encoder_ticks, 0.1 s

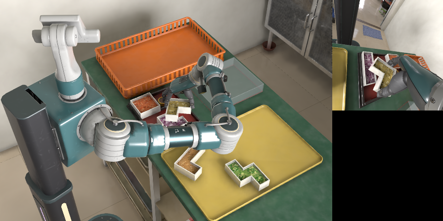R joints 75 30 -80 87 113 -82 -77, 478 2 103, 0 1 -100, -64 77 0, 85, tips 16 -2 126, 23 99 126, 6 98 126, -10 43 56, -22 42 51. Torso joints 632. Base. Camera -368 -899 1338, 46 53 -72, 74 -67 -2
2900,2392,1136,3034,3331,1119,1169,85,16,-2,126,23,99,126,6,98,126,-10,43,56,-22,42,51,632,0,0,2048

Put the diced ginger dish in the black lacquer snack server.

2908,2332,1119,3030,3336,1063,1098,70,17,35,125,23,80,128,6,79,125,-10,42,56,-21,41,52,633,0,0,2048
